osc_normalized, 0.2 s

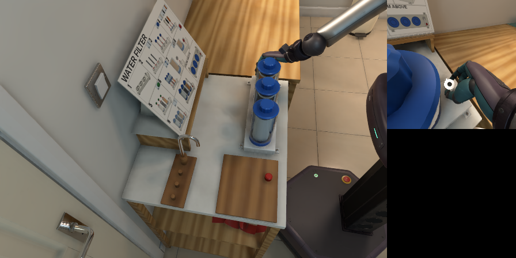R 450 -278 65, 36 31 -88, 65 -76 0, 15, tips 14 26 124, 15 68 125, 6 44 64, -10 41 57, -21 41 52. Base. Camera 484 546 868, 19 -54 -82, -98 -20 -9

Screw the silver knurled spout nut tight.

[-0.002, 0.002, -0.001, -0.009, -0.001, -0.022, 0.60, 0.000, -0.038, 0.000, -0.001, 0.032, 0.002, 0.000, 0.000, 0.000, -0.003, -0.009, -0.002, 0.000, 0.000, 0.000, 0.000, 0.000, 0.000]
